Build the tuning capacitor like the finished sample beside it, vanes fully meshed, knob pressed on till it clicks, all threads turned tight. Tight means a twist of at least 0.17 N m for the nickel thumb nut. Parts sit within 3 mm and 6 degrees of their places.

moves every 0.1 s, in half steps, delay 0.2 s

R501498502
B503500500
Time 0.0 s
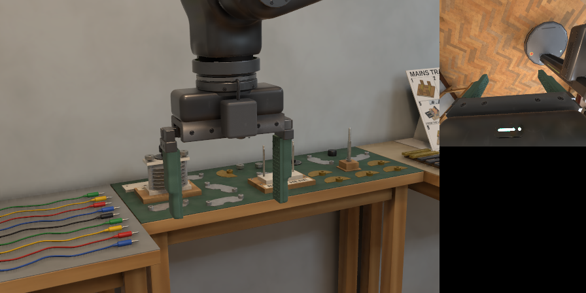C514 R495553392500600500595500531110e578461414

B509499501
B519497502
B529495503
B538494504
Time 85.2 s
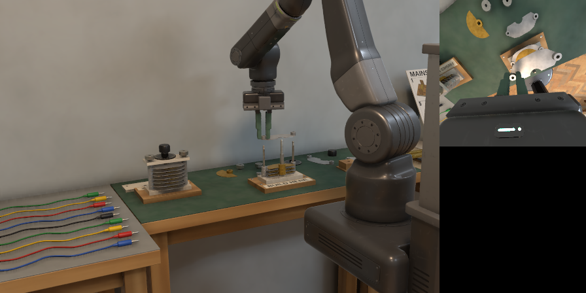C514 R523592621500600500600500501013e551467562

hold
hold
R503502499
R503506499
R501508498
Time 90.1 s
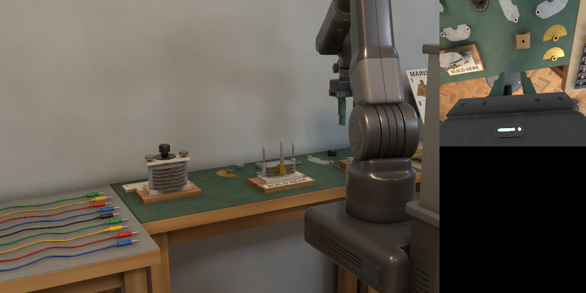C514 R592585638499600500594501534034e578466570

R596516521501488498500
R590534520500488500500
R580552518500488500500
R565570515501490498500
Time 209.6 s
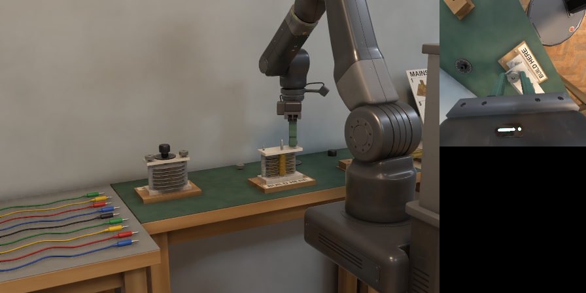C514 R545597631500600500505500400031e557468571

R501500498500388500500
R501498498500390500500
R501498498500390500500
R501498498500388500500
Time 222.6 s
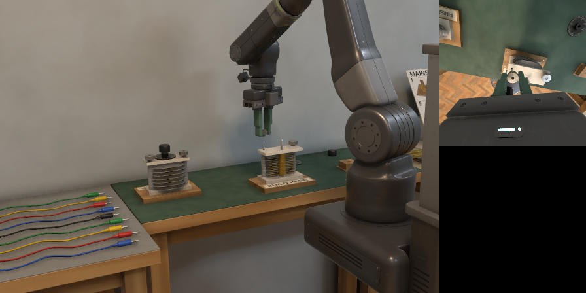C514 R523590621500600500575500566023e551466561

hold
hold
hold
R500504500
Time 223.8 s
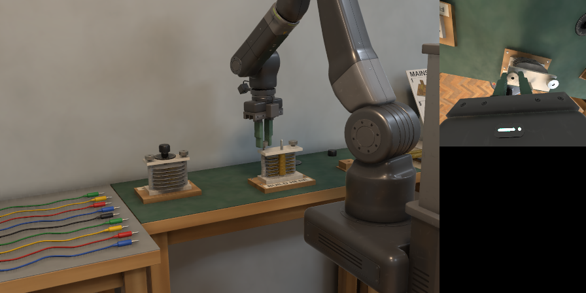C514 R523595621500600500575500566023e549468564

R502500501500408500500
R502500501499390502500
R502500501500388500500
R502500501500388500500
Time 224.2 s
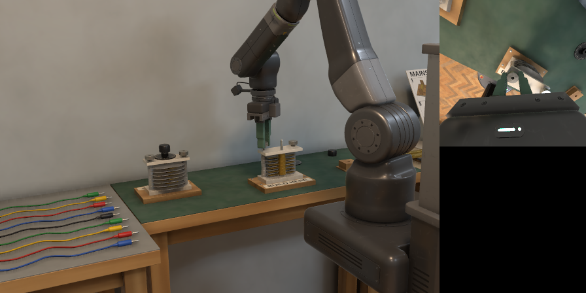C514 R523595621500600500532500595023e549468564

R500500500500388500500
R500500500500388500500
R500500500502388501500
R500500500501388503500
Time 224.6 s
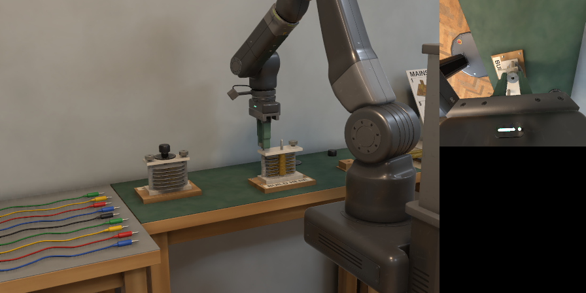C514 R523596621501600500452501587023e548468565

R500500500499388502500
R500500500500388500500
R500500500500388500500
R500500500502388501500
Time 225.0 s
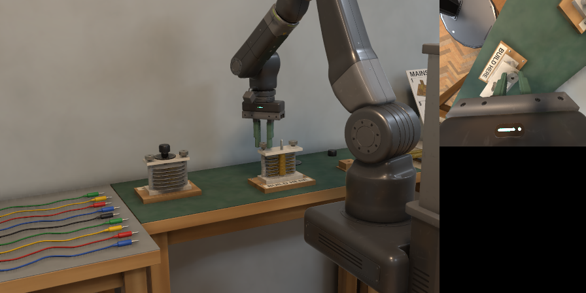C514 R523596621500600500401500514024e548468565

R498500499500394500500
R499500497500432500500
R501500498500480500500
R503502499500538500500
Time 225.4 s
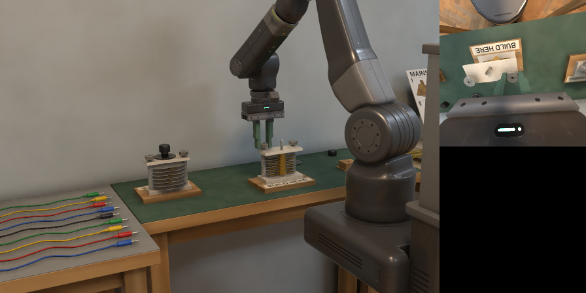C514 R523596621500600500409500458023e548468565

R503502499500586500500
R503502497500610500500
R503502497500614500500
R501502496500616500500
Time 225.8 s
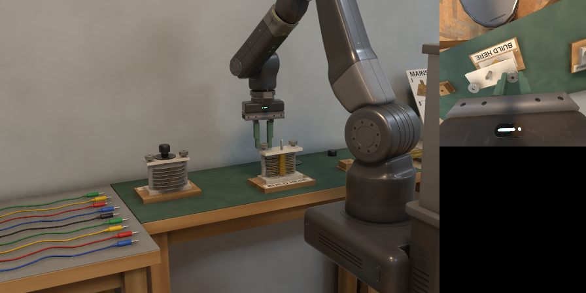C514 R523596621500600500401500515023e548468565

R501502496500616500500
R501502496500616500500
R501502498500616500500
R501500498500616500500
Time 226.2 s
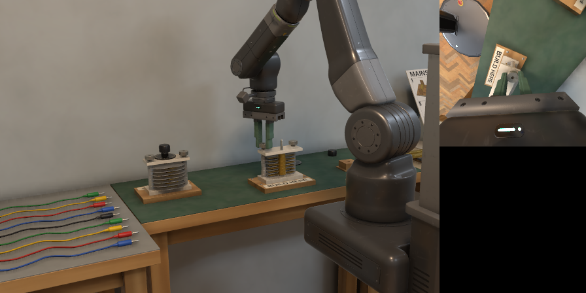C514 R523596621500600500437500578022e548468565

R499500497500616500500
R499500497500614500500
R499500497500614500500
R498502499500616500500
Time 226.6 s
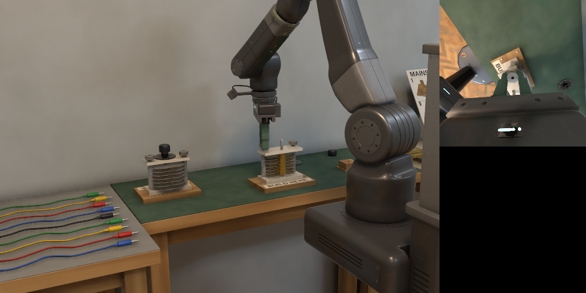C514 R524596621500600500525500597022e548468565

R498502499500616500500
R498500499500616500500
R498500499500616500500
R498500499500616500500
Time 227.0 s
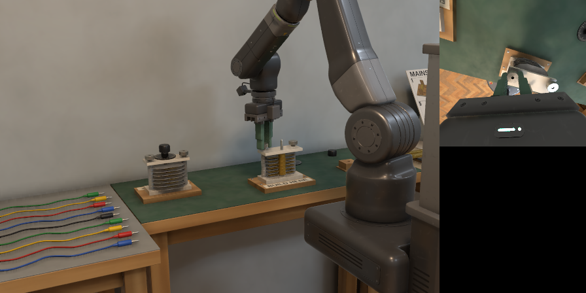C514 R523596620500600500583500555022e548468565

R499500502500614500500
R499502502500614500500
R499502502500616500500
R499500502500616500500
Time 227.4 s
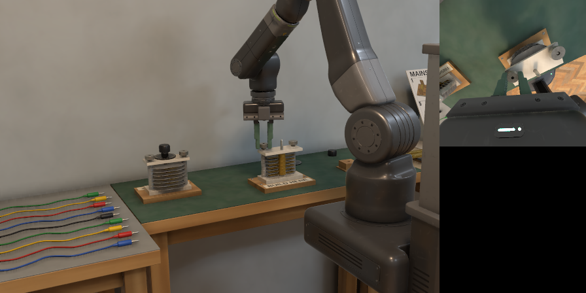C514 R523596620500600500594500466022e548468565

R499500502500616500500
R499500502500616500500
R501500503500616500500
R501502503500614500500
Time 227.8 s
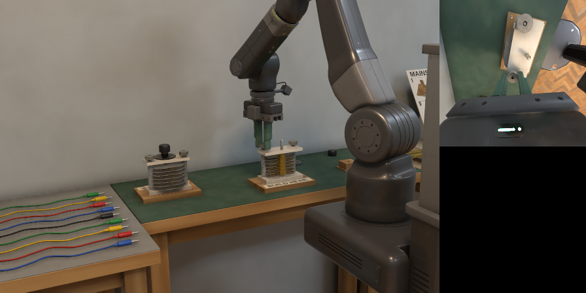C514 R523596621500600500547500412022e548468565

R502502501500614500500
R502500501500616500500
R502502501500608500510
R502502501500568500509
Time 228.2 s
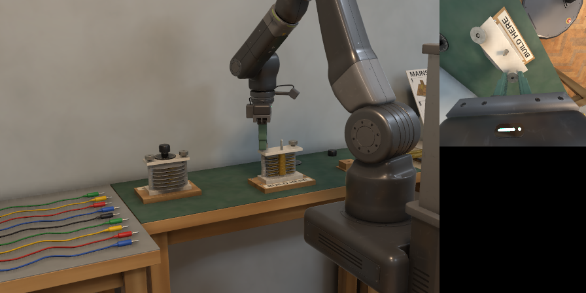C514 R523596621500600500466500406022e548468565

R503500499500526500500
hold
hold
hold
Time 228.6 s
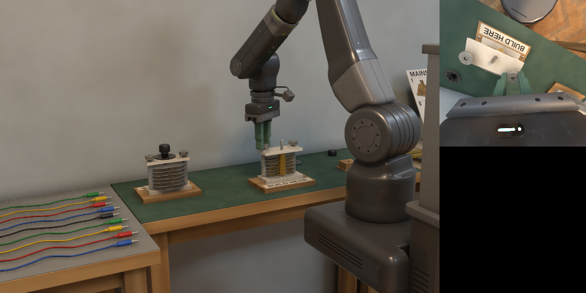C514 R523597621500600500439500421031e548468565

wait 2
R501500498500454500500
R501500498500408500500
R501500498500388500500
R503498499500386500500
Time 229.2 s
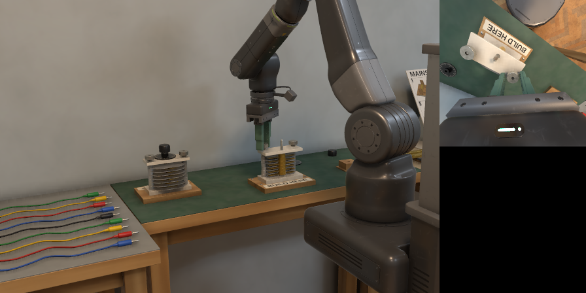C514 R523597621500600500468500405031e548469565

R503498499500386500500
R503498499500388500500
R501498498500388500500
R501500498500386500500
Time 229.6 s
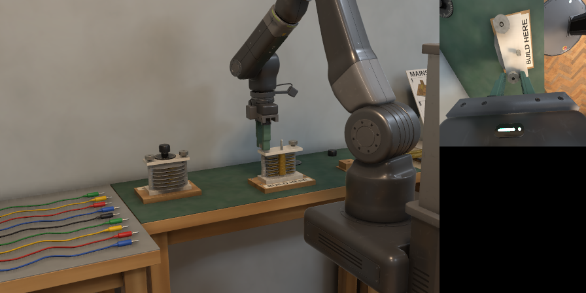C514 R523597621500600500557500418031e548469565

R503500499500386500500
R503500499500388500500
R503498499500388500500
R501498498500386500500
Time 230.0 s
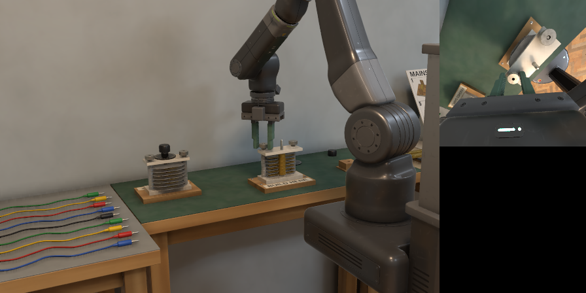C514 R523597621500600500599500487031e548469565

R501498498500386500500
R501498498500386500500
R503498499500388500500
R503500499500388500500
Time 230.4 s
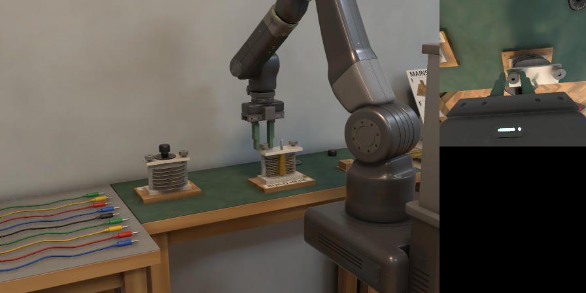C514 R523597621500600500582500557031e548468565

R503500499500386500500
R501500498500386500500
R501498498500386500500
R501498498500388500500
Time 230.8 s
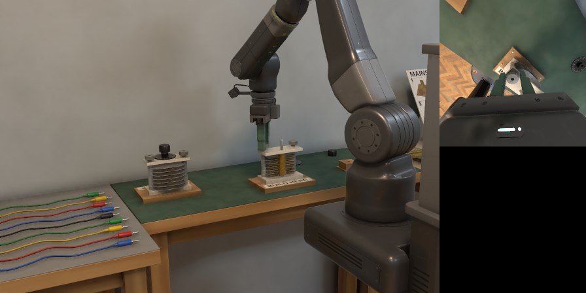C514 R523597621500600500513500599031e548469565

R503498499500388500500
R503498499500386500500
R501498498500386500500
R500500500500386500500
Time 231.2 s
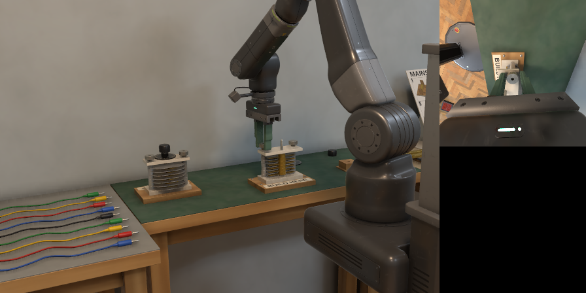C514 R523597621500600500435500576031e548468565

R500500500500388500500
R503498499500388500500
R503498497499386502500
R503498499499394502500
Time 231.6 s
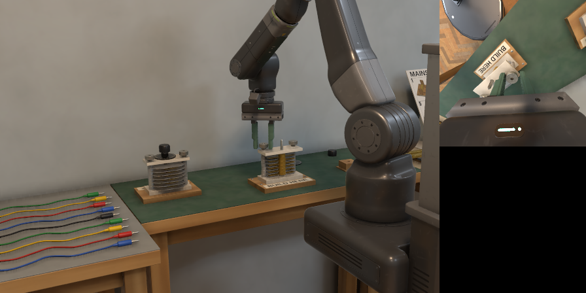C514 R523597621501600500400501504031e548469565

R501500498500434500500
R501500498500474500500
hold
R503498499500502500484
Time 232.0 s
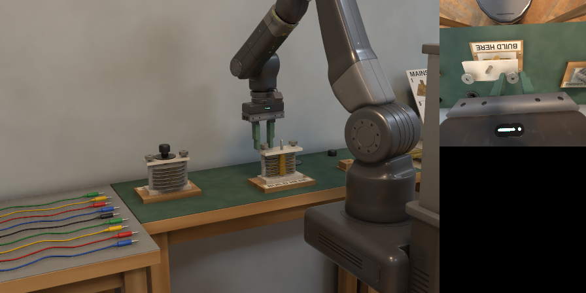C514 R523597621500600500411500454031e548469565

hold
hold
hold
hold
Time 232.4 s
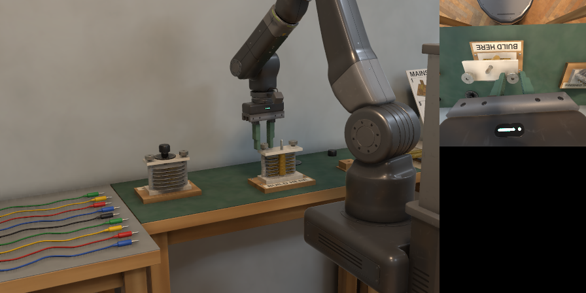C514 R523597621500600500411500455024e548469565

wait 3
R500498500502546501500
R500500500502592501500
R500500500500610500500
R500498500500612500500
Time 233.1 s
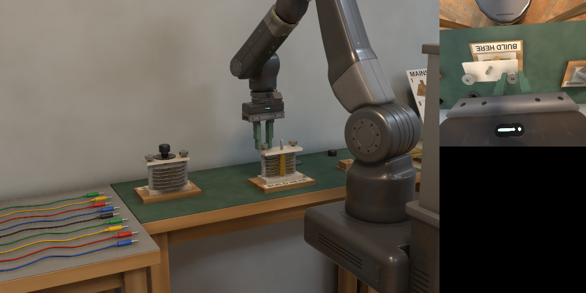C514 R523597621500600500401500486024e548469565

R500500500500614500500
R500500500500614500500
R500500500500614500500
R500500500500614500500
